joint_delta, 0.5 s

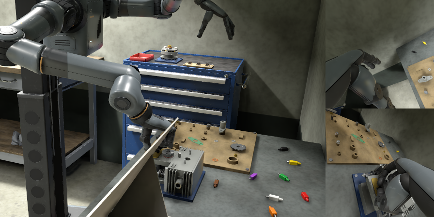R joints -25 75 10 104 100 -47 -40, 444 -487 78, 3 5 -100, 85 53 5, 0, tips 17 36 107, 25 57 109, 6 44 69, -13 40 61. L joints 80 39 -57 104 55 -95 74, 605 -11 363, 0 0 -100, -100 0 0, 96, tips 17 13 122, 29 -106 123, 6 -107 125, -18 -107 121. Torso joints 746. Base. Camera 523 -1417 522, -7 95 -32, 99 9 4

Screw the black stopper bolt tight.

R581482476433565381334503t500497500i500503500m500500503r500500503 L501498499497499501499500 B500500500
